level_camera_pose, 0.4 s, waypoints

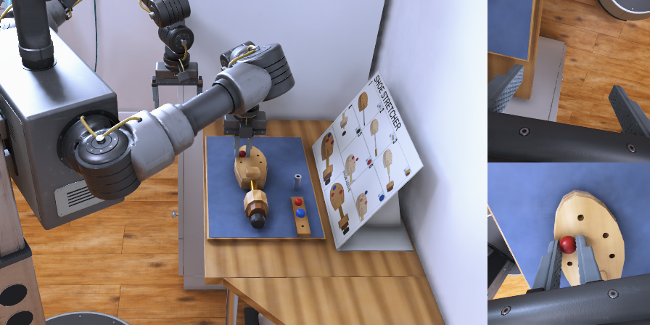R 57 993 1336, 0 100 1, 100 0 7, 19. L -126 913 1434, 2 100 1, -100 2 -7, 104. Base. Camera 1057, 4 61 79, 100 -6 0
R514748584500600501600500507019 L468728609502600501400502493104 B500500500

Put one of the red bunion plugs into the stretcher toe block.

R514748584500600500600500507031
